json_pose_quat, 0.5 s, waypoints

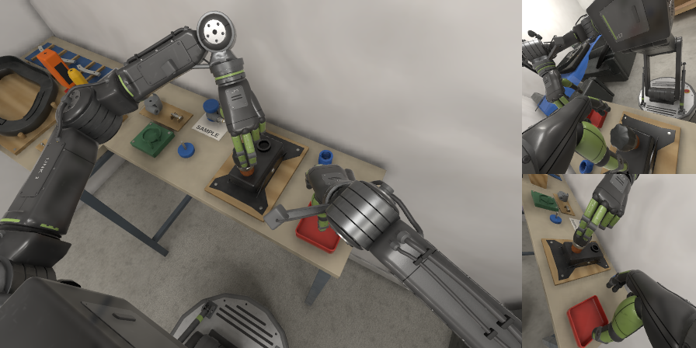R 434 -115 156, 1 0 -100, 82 57 0, 76, tips 15 1 125, 24 93 126, 6 92 125, -10 40 66, -21 39 59. L 478 91 178, 0 0 -100, 66 76 0, 90, tips 15 6 124, 24 -99 126, 6 -99 125, -10 -40 66, -22 -39 60. Base. Camera 200 -170 664, 41 32 -85, 50 -86 -8
{"right": {"position": [0.434, -0.115, 0.156], "rotation": [0.003, 0.464, 0.886, 0.001], "gripper": 0.076, "thumb": [0.015, 0.001, 0.125], "index": [0.024, 0.093, 0.126], "middle": [0.006, 0.092, 0.125], "ring": [-0.010, 0.040, 0.066], "little": [-0.021, 0.039, 0.059]}, "left": {"position": [0.478, 0.091, 0.178], "rotation": [0.001, -0.350, -0.937, -0.001], "gripper": 0.090, "thumb": [0.015, 0.006, 0.124], "index": [0.024, -0.099, 0.126], "middle": [0.006, -0.099, 0.125], "ring": [-0.010, -0.040, 0.066], "little": [-0.022, -0.039, 0.060]}, "base": [0.000, 0.000, 0.000]}

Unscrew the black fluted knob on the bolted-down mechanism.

{"right": {"position": [0.435, -0.114, 0.156], "index": [0.024, 0.092, 0.126]}, "left": {"position": [0.479, 0.092, 0.158], "rotation": [0.004, -0.347, -0.938, -0.001], "gripper": 0.064, "thumb": [0.015, -0.008, 0.125], "index": [0.024, -0.085, 0.126], "middle": [0.006, -0.084, 0.125], "little": [-0.021, -0.039, 0.059]}}
